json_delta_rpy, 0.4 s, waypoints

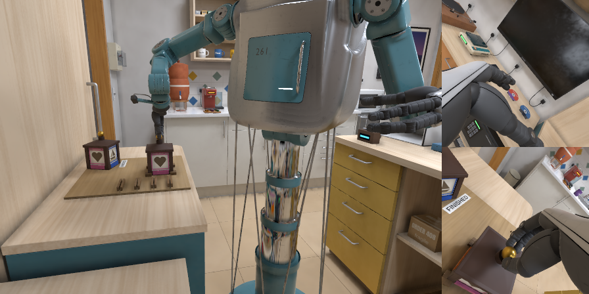R 208 -434 160, 1 0 -100, -66 -75 0, 17, tips 14 31 124, 24 62 125, 7 62 125. L 327 307 326, 29 -95 -15, -94 -31 16, 96, tips 15 12 123, 21 -106 124, 4 -106 125. Base. Camera 834 395 375, -75 -62 -25, -64 77 1

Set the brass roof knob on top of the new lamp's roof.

{"right": {"position": {"x": 0.5, "y": -1.2, "z": -1.0}, "rotation": {"roll": 0.4, "pitch": -0.1, "yaw": -48.3}, "grip": 0.02, "thumb": {"thumb_x": 2.2, "thumb_y": 10.5, "thumb_z": -2.9}, "index": {"index_x": -0.8, "index_y": -5.1, "index_z": -1.7}, "middle": {"middle_x": -0.1, "middle_y": -4.1, "middle_z": -1.5}}, "left": {"position": {"x": 0.2, "y": -0.4, "z": 0.1}}, "base": {"forward": 0.0, "left": -0.1, "turn_left": 0.0}}
